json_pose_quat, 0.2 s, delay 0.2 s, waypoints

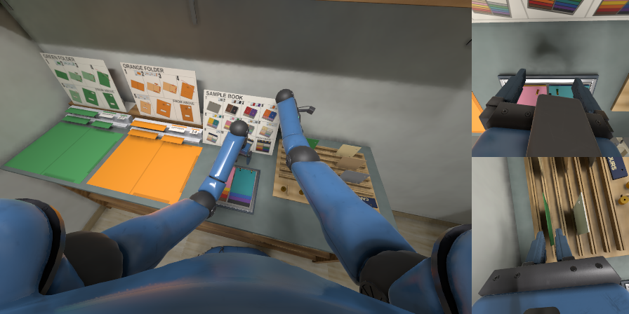R 696 -297 140, -11 -55 -83, -98 19 1, 22. L 577 13 62, 8 -1 -100, -36 -93 -2, 94. Base. Camera 103 4 731, 58 3 -81, 6 -100 0
{"right": {"position": [0.696, -0.297, 0.140], "rotation": [0.228, 0.610, -0.737, 0.182], "gripper": 0.022}, "left": {"position": [0.577, 0.013, 0.062], "rotation": [0.002, -0.982, 0.185, -0.039], "gripper": 0.094}, "base": [0.000, 0.000, 0.000]}

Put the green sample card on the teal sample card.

{"right": {"position": [0.696, -0.297, 0.115], "rotation": [0.226, 0.610, -0.737, 0.184]}, "left": {"position": [0.578, 0.013, 0.063], "rotation": [0.002, -0.983, 0.179, -0.040]}}
